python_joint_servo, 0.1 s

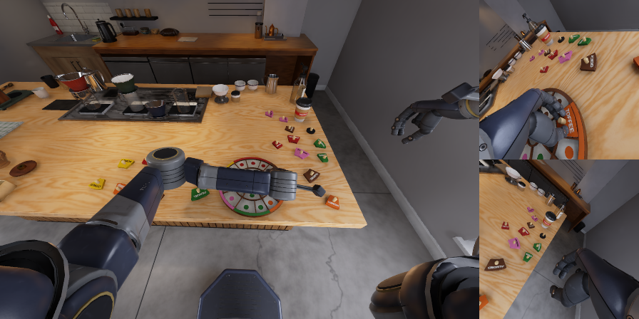R joints 70 76 -39 85 65 -100 -2, 484 -464 1221, 0 0 -100, 100 0 0, 20, tips 15 29 124, 24 64 125, 6 64 125, -10 40 66, -21 39 60. L joints -6 70 -91 89 33 -85 85, 431 -134 985, 0 0 -100, -98 19 0, 17, tips 16 -29 125, 24 -62 125, 6 -62 125, -10 -41 65, -22 -39 58. Torso joints 673. Base. Camera 111 0 1530, 65 2 -76, 3 -100 0
right.servo_j([1.219, 1.327, -0.686, 1.485, 1.141, -1.740, -0.036])
right.gripper.move(0.020)
right.move_thumb(0.015, 0.029, 0.124)
right.move_index(0.024, 0.064, 0.125)
right.move_middle(0.006, 0.064, 0.125)
right.move_ring(-0.010, 0.040, 0.066)
right.move_little(-0.021, 0.039, 0.060)
left.servo_j([-0.100, 1.228, -1.582, 1.549, 0.584, -1.491, 1.492])
left.gripper.move(0.017)
left.move_thumb(0.016, -0.029, 0.125)
left.move_index(0.024, -0.062, 0.125)
left.move_middle(0.006, -0.062, 0.125)
left.move_ring(-0.010, -0.041, 0.065)
left.move_little(-0.022, -0.039, 0.058)
torso.move(0.673)
base.move(0.000, 0.000, 0.000)

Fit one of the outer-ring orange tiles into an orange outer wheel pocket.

right.move_ring(-0.010, 0.041, 0.066)
left.servo_j([-0.101, 1.251, -1.551, 1.565, 0.607, -1.524, 1.476])
left.gripper.move(0.022)
left.move_thumb(0.015, -0.028, 0.125)
left.move_index(0.024, -0.065, 0.125)
left.move_middle(0.006, -0.065, 0.125)
left.move_ring(-0.010, -0.041, 0.066)
left.move_little(-0.022, -0.039, 0.059)
